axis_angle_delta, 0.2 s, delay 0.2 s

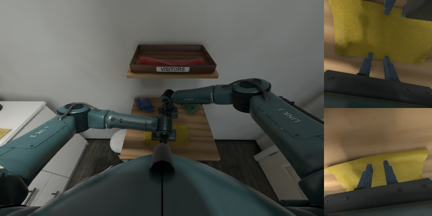R 482 -30 39, -4 0 -100, 7 -100 0, 28. L 372 -8 43, 21 0 -98, -6 -100 -1, 28. Base. Head 0 48. Camera 108 0 596, 67 0 -74, 0 -100 0

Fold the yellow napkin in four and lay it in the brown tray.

right position: -0.3 1.2 -0.3; rotation: 0.00 -0.01 -1.00 3.8
left position: 0.7 -1.0 -0.7; rotation: -0.26 -0.07 0.96 3.8
base: 0.0 0.0 0.0
head: 0.1 -0.1
